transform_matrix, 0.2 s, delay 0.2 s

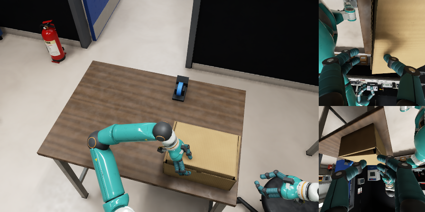R 368 -251 221, 27 69 -67, -93 38 1, 23, tips 0 -21 146, 12 20 147, -12 19 146. L 382 38 175, -3 -49 -87, 100 -2 -3, 56, tips 0 36 145, 12 -38 147, -12 -36 147. Base. Camera -82 41 1184, 58 15 -80, 27 -96 1
right matrix: -0.257 -0.927 0.274 0.368 -0.624 0.376 0.685 -0.251 -0.738 0.005 -0.675 0.221; gripper: 0.023; thumb: 0.000 -0.021 0.146; index: 0.012 0.020 0.147; middle: -0.012 0.019 0.146
left matrix: 0.004 0.999 -0.032 0.382 0.869 -0.020 -0.495 0.038 -0.495 -0.026 -0.868 0.175; gripper: 0.056; thumb: 0.000 0.036 0.145; index: 0.012 -0.038 0.147; middle: -0.012 -0.036 0.147
base: 0.000 0.000 0.000

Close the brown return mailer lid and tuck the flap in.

right matrix: -0.257 -0.927 0.274 0.368 -0.624 0.376 0.685 -0.251 -0.738 0.005 -0.674 0.221; index: 0.012 0.019 0.147
left matrix: -0.013 0.998 -0.061 0.378 0.870 -0.019 -0.493 0.038 -0.493 -0.060 -0.868 0.166; gripper: 0.055; thumb: 0.000 0.036 0.146; middle: -0.012 -0.037 0.147
